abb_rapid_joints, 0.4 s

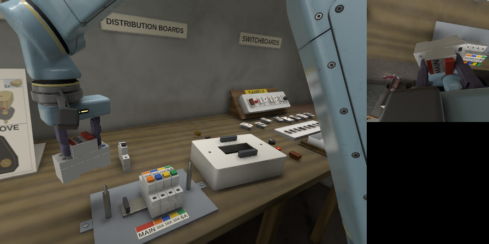R joints -26 19 11 96 -25 76 -4, 458 269 162, 0 0 -100, 35 -94 0, 45. Torso joints 395. Camera 106 238 333, 81 -48 -35, -49 -87 6
MoveAbsJ [-25.5,19.5,11.1,95.9,-25.4,76.5,-4.4], vmax, fine, tool0;
g_MoveTo 44.8;
Set_torso [394.5];

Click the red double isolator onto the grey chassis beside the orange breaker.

MoveAbsJ [-28.6,17.0,3.2,99.2,-22.0,74.8,30.8], vmax, fine, tool0;
g_MoveTo 35.0;
